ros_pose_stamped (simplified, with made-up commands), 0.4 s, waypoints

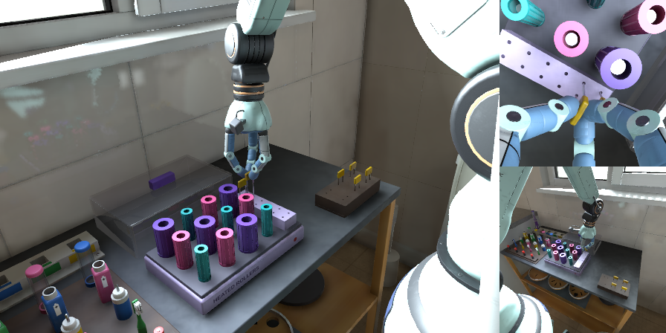R 438 -38 888, -7 14 -99, 100 5 -7, 2, tips 0 -12 146, 5 5 146, -6 5 145. Base. Camera -95 445 1272, 66 -60 -46, -69 -72 -5
pose: {position: {x: 0.4382, y: -0.0384, z: 0.8879}, orientation: {x: -0.690, y: -0.719, z: -0.025, w: 0.076}}
gripper: {position: 0.0020}
thumb: {thumb_x: 0.0000, thumb_y: -0.0117, thumb_z: 0.1462}
index: {index_x: 0.0052, index_y: 0.0050, index_z: 0.1457}
middle: {middle_x: -0.0062, middle_y: 0.0051, middle_z: 0.1449}
base: {forward: 0.0000, left: 0.0000, turn_left: 0.000}

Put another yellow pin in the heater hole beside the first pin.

pose: {position: {x: 0.4393, y: -0.0384, z: 0.8785}, orientation: {x: -0.688, y: -0.722, z: -0.019, w: 0.076}}
gripper: {position: 0.0000}
thumb: {thumb_x: 0.0000, thumb_y: 0.0016, thumb_z: 0.1388}
index: {index_x: -0.0085, index_y: -0.0049, index_z: 0.1354}
middle: {middle_x: 0.0068, middle_y: -0.0041, middle_z: 0.1360}
